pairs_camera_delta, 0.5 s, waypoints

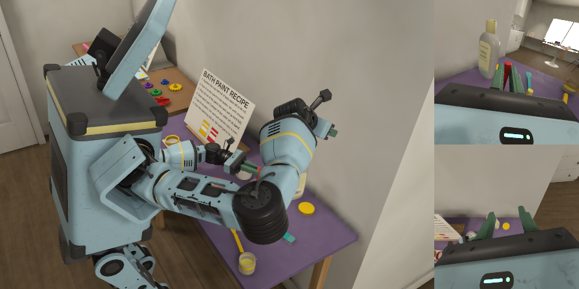R 314 -46 1115, 62 13 78, 66 45 -60, 50. L 158 102 1518, 86 32 -41, -52 52 -68, 13. Base. Camera 1127, 0 -79 -61

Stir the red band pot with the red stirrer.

R: position x=+0 y=+0 z=+0 | L: position x=+8 y=-4 z=+5 rotation rx=-0.1 ry=+0.2 rz=+0.0 grip=-12
